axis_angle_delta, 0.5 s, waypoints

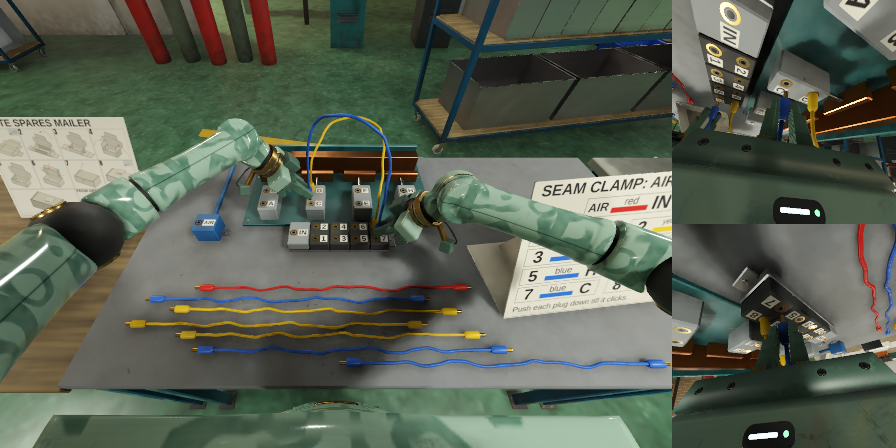R 495 -107 87, 30 50 -81, -86 51 0, 14. L 602 76 106, 16 -56 -81, 96 27 1, 14. Base. Head 0 52. Camera 123 0 574, 62 0 -78, 0 -100 0

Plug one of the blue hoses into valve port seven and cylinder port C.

right position: 0.0 0.0 -1.3; gripper: 0.0
left position: -0.1 0.0 -1.3; gripper: 0.0
base: 0.0 0.0 0.0
head: -0.1 0.0
